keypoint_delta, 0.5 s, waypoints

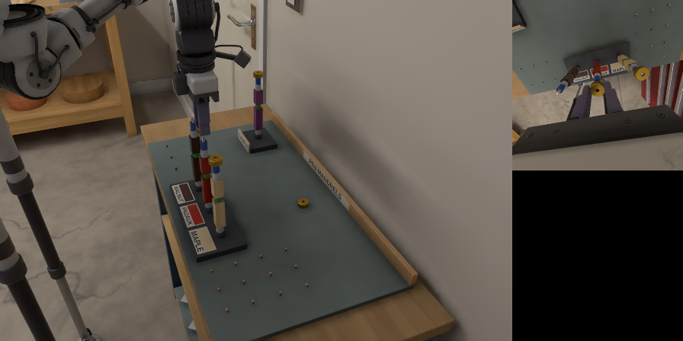R -107 433 757, 0 100 0, 34 0 -94, 24. Base. Camera 685, 0 58 81, 100 0 0

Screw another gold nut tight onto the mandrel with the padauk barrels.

R500512500500500471500500529
